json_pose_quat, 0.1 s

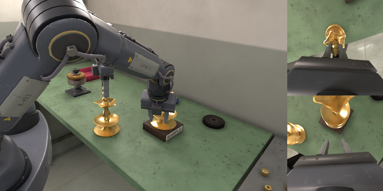R 556 -94 123, 21 31 -93, 84 -55 0, 41. L 398 70 176, -1 0 -100, -2 -100 0, 23. Base. Camera 272 -656 510, 33 84 -43, 94 -35 4
{"right": {"position": [0.556, -0.094, 0.123], "rotation": [0.090, -0.863, -0.467, -0.168], "gripper": 0.041}, "left": {"position": [0.398, 0.070, 0.176], "rotation": [0.001, 1.000, -0.009, -0.003], "gripper": 0.023}, "base": [0.000, 0.000, 0.000]}

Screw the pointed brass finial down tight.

{"right": {"position": [0.556, -0.093, 0.123]}, "left": {"position": [0.398, 0.071, 0.167], "rotation": [0.000, 0.985, -0.170, -0.004], "gripper": 0.000}}
